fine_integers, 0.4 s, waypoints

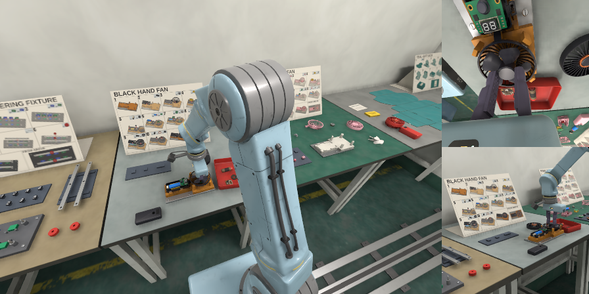R 467 98 68, 0 0 -100, 100 0 0, 23. Base. Camera 20 158 584, 71 -24 -66, -32 -95 0
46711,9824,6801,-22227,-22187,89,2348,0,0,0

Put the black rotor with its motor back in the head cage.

46711,9827,6309,-22226,-22192,77,1770,1,-15,0
